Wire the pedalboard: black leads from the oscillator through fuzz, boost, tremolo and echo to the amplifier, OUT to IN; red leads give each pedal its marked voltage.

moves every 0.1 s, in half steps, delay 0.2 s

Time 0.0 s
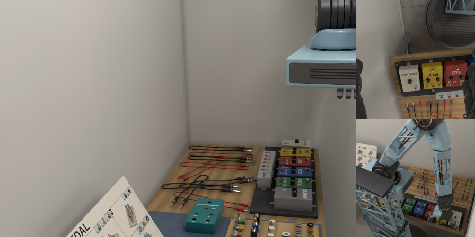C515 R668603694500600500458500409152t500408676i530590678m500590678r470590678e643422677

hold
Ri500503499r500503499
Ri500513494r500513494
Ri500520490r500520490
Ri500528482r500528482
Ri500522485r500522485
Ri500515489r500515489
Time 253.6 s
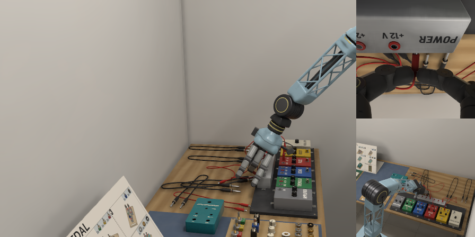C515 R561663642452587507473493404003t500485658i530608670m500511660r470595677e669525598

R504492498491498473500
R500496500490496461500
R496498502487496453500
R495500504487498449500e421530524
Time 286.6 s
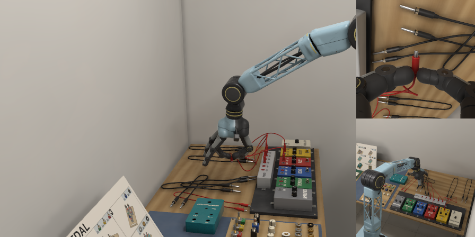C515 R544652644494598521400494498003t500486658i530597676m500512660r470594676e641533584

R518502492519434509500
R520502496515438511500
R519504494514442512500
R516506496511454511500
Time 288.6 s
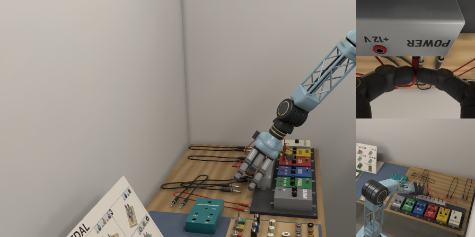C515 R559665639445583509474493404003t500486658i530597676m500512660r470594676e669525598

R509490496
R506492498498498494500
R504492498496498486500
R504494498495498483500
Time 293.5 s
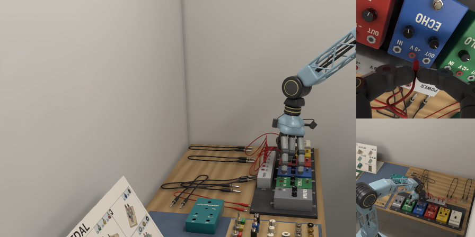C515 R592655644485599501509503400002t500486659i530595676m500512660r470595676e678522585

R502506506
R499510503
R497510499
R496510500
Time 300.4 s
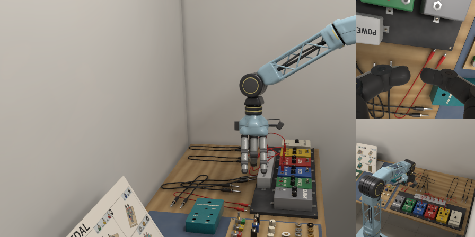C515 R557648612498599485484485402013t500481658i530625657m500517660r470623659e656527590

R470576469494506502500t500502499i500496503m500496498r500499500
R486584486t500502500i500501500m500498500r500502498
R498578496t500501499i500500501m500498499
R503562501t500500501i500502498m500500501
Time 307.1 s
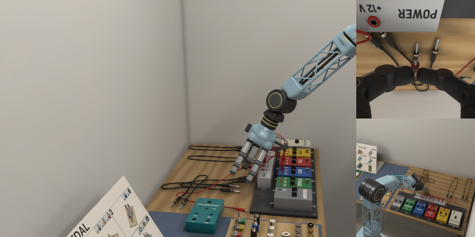C515 R555660638454588506473492404003t500485658i530608669m500512660r470607670e666525594

R517496495t500502499i500501499m500497498r500501499
R510492498i500504498r500506497
R508492499i500505497r500507496
R507492497499500498500i500506497r500507496
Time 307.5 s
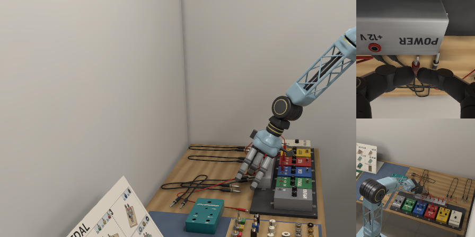C515 R559664637453588507473493404003t500486658i530603673m500512660r470600674e667525594

R506492498495498489500
R504492498493498477500
R500494500489498463500i500503498r500502499
R498498501488498455500
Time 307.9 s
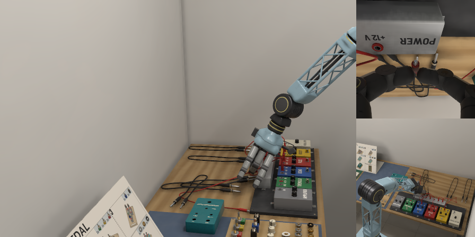C515 R561663637456590505474493404003t500486658i530609669m500512660r470608669e668524593

R497500503488496451500t500503498m500496498r500498501
R496500502487496449500i500499500m500495498r500496502
R496500502486498450500t500504498i500497502r500495503e408542529
R496502502486498450500i500495503m500494497r500493504
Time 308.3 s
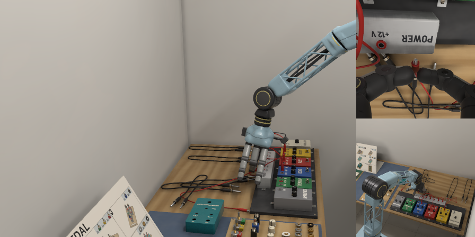C515 R562662637485599497474493404003t500486658i530611668m500512660r470610668e657528596

R496502500486496450500i500493504r500492505
R496504500487496453500r500493504
R497504499492498471500i500494503r500494503
R499502498497500488500i500494503r500497501
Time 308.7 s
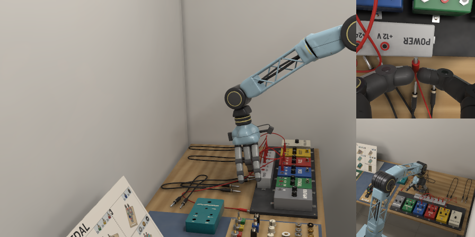C515 R562661637522597486473493404003t500486658i530607671m500512660r470602673e638538602

Ri500494503
Rt500502498i500498501m500496498r500503498
Ri500505497m500497498r500507496
R500498500t500502499i500508496r500509495
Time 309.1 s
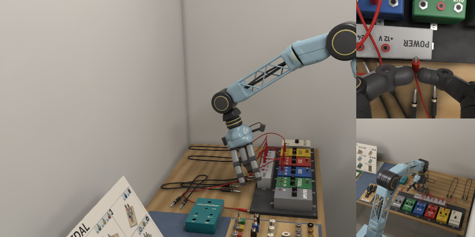C515 R562661637534593484473493404003t500486658i530599674m500512660r470597676e631543605

R495498504502498504500t500504498m500494497
R486496514502496510500i500499501r500499501
R476492530504494520500i500495502r500494503
R464488549505490533500i500495503m500493497r500492504
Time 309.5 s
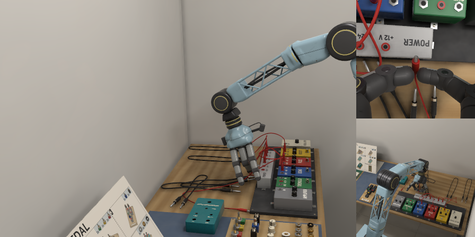C515 R562661637534593484474493404003t500486658i530606671m500512660r470605671e631543605

R469490565505488533500i500495502m500493496r500494503
R484496576504488524500t500505497i500494503m500491495r500496502
R497500581502490514500t500506496i500496502m500490494
R506500582500490511500t500507496i500497501m500489494r500498501
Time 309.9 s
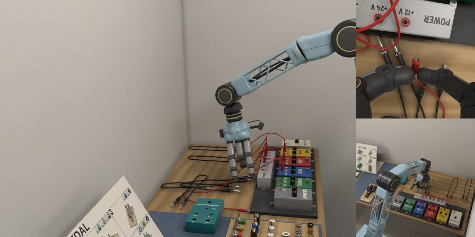C515 R555660647516598488482491402003t500486658i530601674m500512660r470598674e635541607

R506502582501490508500t500504498i500497501m500493496r500498501
R508504581500490506500t500505497i500498501m500491495
R508502581500490506500t500506496m500490494
R510502582500492506500t500507496m500489494
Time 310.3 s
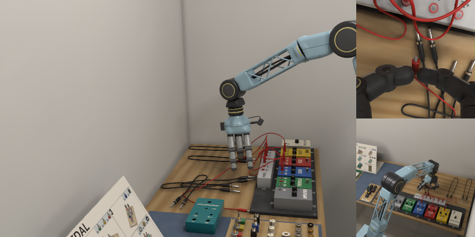C515 R555660664508599490490490401003t500486658i530595676m500512660r470596676e637543615

R510502582500492506500t500508495m500488493
R509502583501490508500t500507496m500489494
R501508575500490506500t500506496m500490494e494526537
R489514561500492506500t500507496m500489494
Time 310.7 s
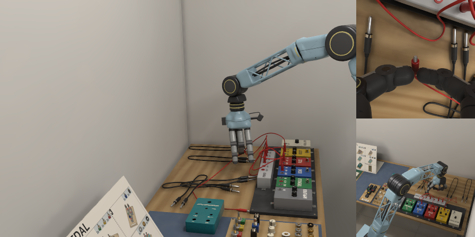C515 R556660682505599489498489401002t500486658i530595677m500511660r470595676e637547625

R466526533t500508495m500488493
R450534499501498502500t500507496m500489494
R442542476t500508495m500488493
R451546477t500507496m500489494
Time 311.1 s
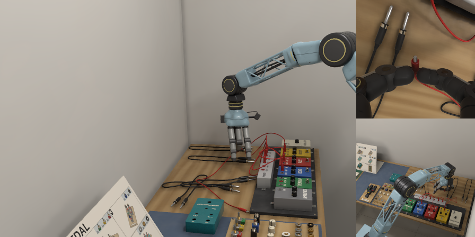C515 R553664696501599489504489401002t500486658i530595677m500511660r470595676e635554633

R470544486t500506496m500490495
R486538493t500504498i500499500m500494497r500499500
R497528499t500504497
R501518502
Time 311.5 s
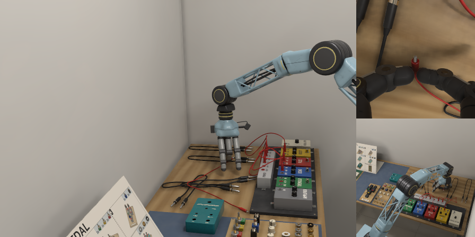C515 R543673692501599489505489401002t500486658i530595677m500511660r470595676e627560634

R502510499i500501500
Rt500505497m500493496r500501500
R500504500m500492495
Rt500506497m500490495
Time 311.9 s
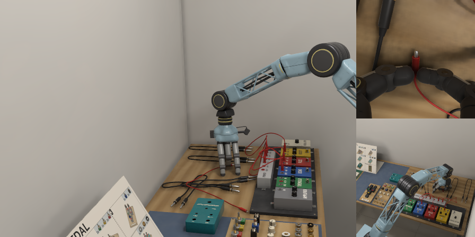C515 R543677691501599489505489401003t500486658i530594677m500512660r470594676e626562635

Rt500507496m500489494
R501506497t500504498m500494497
R501508497t500500499m500499500
R500510500t500499500m500501500
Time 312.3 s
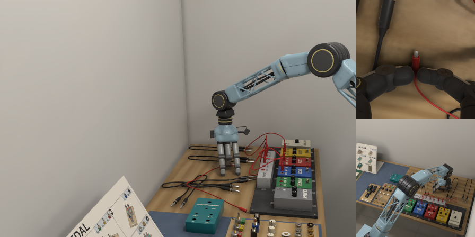C515 R543677691501599489505489401003t500486658i530595677m500512660r470595676e626562635

hold
Rt500499500
hold
hold
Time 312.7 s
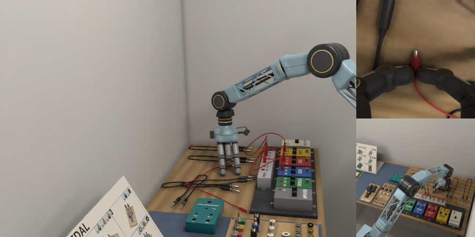C515 R543678692501599488505488401004t500485658i530596676m500512660r470595676e626563636

hold
hold
R497506497i500498501r500498500
R495506498
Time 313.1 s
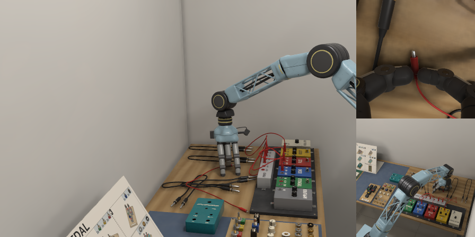C515 R543678692501599488505488401005t500485658i530596676m500512660r470595676e626563636

R495506498r500498501
R497506497
hold
Rt500502500i500528481m500498500r500529482
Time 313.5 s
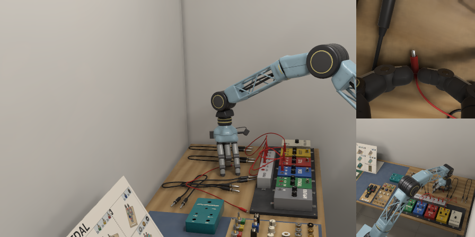C515 R543678691501599488505488401005t500485658i530596676m500513660r470595676e626563636

Rt500505500i500529481m500495500r500530481
Rt500501500m500499500
Rt500501499i500508494m500497498r500507494
Rt500502498i500496503m500495497r500498502
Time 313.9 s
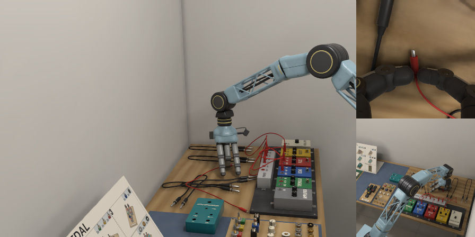C515 R542678691501599489505489401003t500486658i530620661m500512661r470620661e626563636

Ri500493506m500495497r500494505
Ri500492506r500492506
Ri500492506r500493506
Ri500493505r500492506
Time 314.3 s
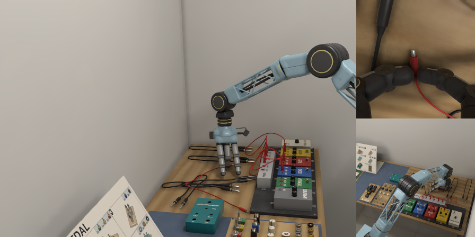C515 R542679691501599489505489401003t500485658i530619662m500512660r470620661e626563635

R500496500i500493505r500493505
R500488500i500494504r500496503
R499474498i500495503r500497502
R501466497t500503498i500495503m500495498r500496502
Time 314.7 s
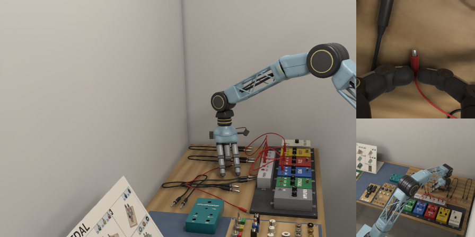C515 R542678691501599489505489401003t500485658i530610668m500512659r470611668e626562635

R500476500i500494503
Ri500494503r500495503
R500500500i500494503r500493504
Ri500494503r500493504
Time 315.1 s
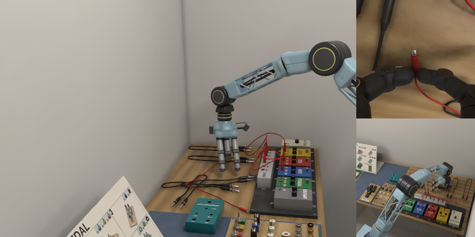C515 R542673691500599490505490401003t500485658i530603672m500512660r470606671e627561634

Ri500494503
hold
R501488497r500497501
R503466492
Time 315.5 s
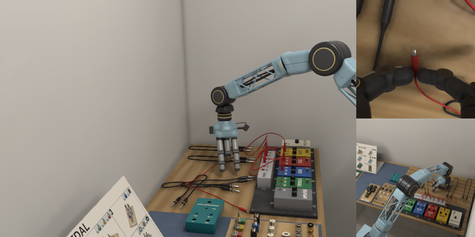C515 R542673691501599489505489401003t500485658i530597676m500512660r470600674e627561634

R505438485
R504418479i500499500r500497501
R508416462500504506500
R514434440500510515500e552432444
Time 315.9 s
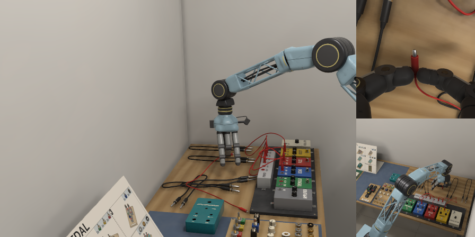C515 R543663689500599490505490401003t500485658i530595676m500512660r470597675e629557632

R520456422500516522500e572424440
R521480409503518527500
R523496404503520529500
R521500400502522532500
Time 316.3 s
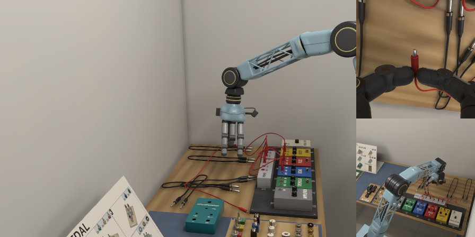C515 R545651675487599491497491400003t500485658i530594676m500512660r470595676e641544621

R521500398505520533500
R523500399507520532500
R524512406505520528500
R526540422506516524500
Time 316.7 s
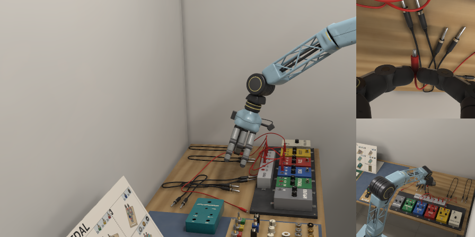C515 R550651653463593499483493402003t500485658i530594676m500512660r470595676e658530605

R527558445504510516500
R523562473
R518548492
R518524497
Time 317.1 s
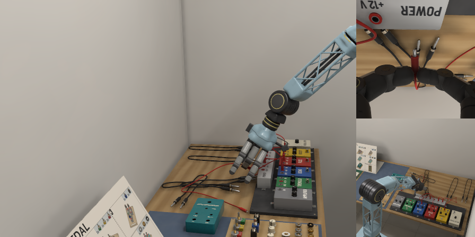C515 R555660638450586508473493404003t500485658i530594676m500512660r470595676e668525594

R519502494
R514494496
R508492499
R508488499
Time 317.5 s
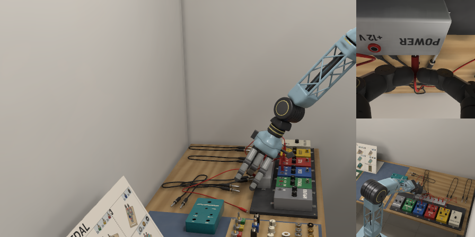C515 R559665637450586507474493404003t500485658i530594676m500512660r470595676e668525597

R509488496498500496500
R507490497496498484500
R504492498490498472500
R500496500488498460500
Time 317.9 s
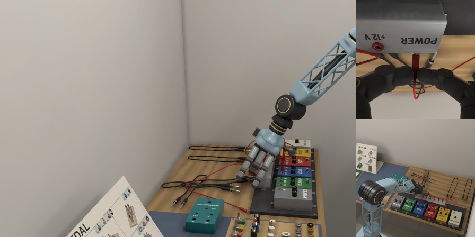C515 R561663637452588506474493404003t500485658i530594676m500512660r470595676e670524595

R497500503489496453500
R494500502487496449500
R496500502487498447500
R497500503487498447500
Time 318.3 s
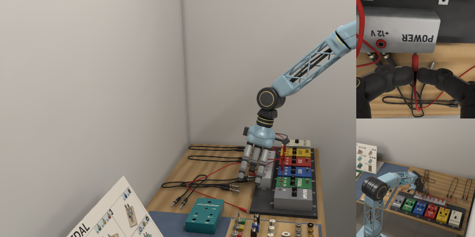C515 R562662637480598498475493404003t500485658i530594676m500511660r470595676e661527595

R494502502487496447500
R494504502486496445500
R496504500488498455500
R497502499494500474500
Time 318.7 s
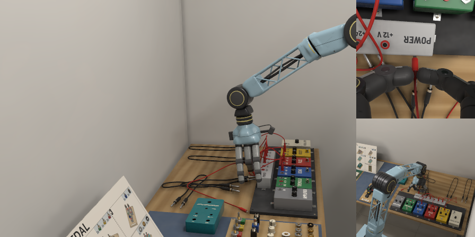C515 R562661637519597488474493404003t500485657i530594676m500512660r470595676e643535603

R502500499
hold
hold
hold
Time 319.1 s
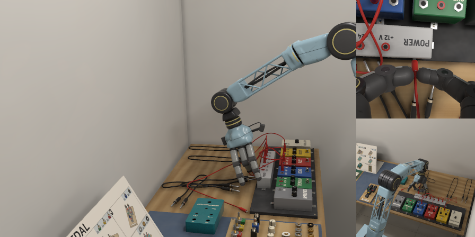C515 R562661637534593484473493404003t500485657i530594676m500512660r470595676e632543608

R493484503502500506500
R484464504505500513500t500507497i500505498m500489494r500504498
R486432504510500524500t500511494i500506497m500482489r500506497
R495412504513502531500t500514492i500503499m500479486r500503499
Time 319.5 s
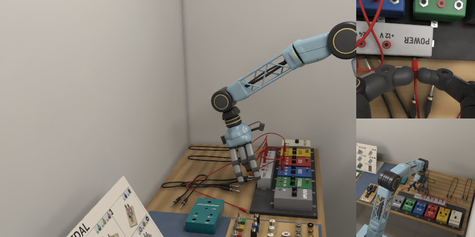C515 R560659637532594485474494404003t500485657i530594676m500511660r470595676e632543607

R511408506515502535500i500499500m500478486r500499500e605442461
R525418507514500533500t500515491i500497502r500497502
R543448510514500533500i500497502r500497501
R564490514511500532500i500498501m500477485r500498501
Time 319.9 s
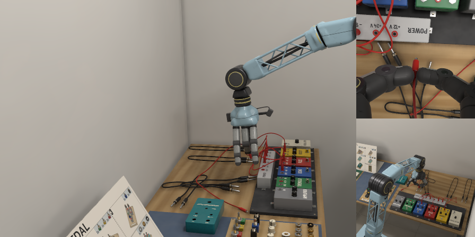C515 R560642639510599494474497404002t500486658i530598675m500511660r470597675e649532600

R563534515508500525500
R536564509505500513500
R509570501
R501556502
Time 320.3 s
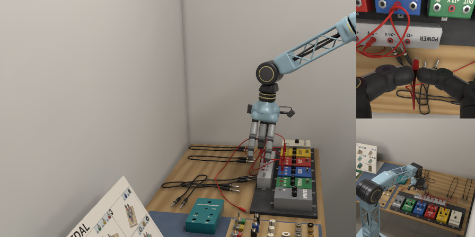C515 R572643641489599502474499403002t500486659i530595676m500511661r470595676e669524590

R501534502
hold
R499502498
hold
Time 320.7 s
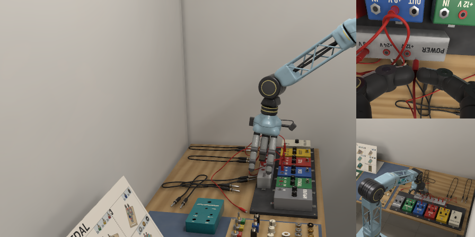C515 R572653642488599503474499403002t500486659i530595676m500511661r470595676e667525592

hold
hold
hold
hold
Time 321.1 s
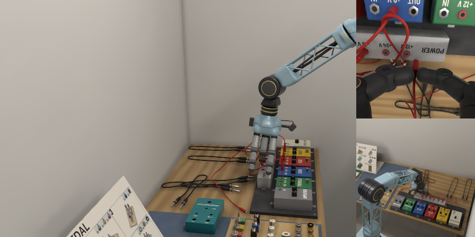C515 R572653641488599503474500403002t500486659i530595676m500511661r470595676e667525592

hold
hold
hold
hold
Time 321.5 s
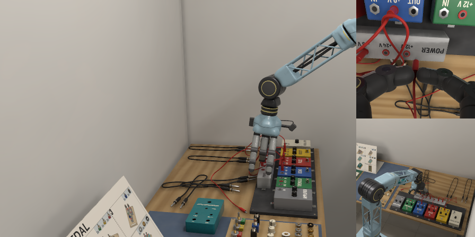C515 R572653641488599503474500403002t500486659i530595676m500511661r470595676e667525592

hold
hold
hold
hold
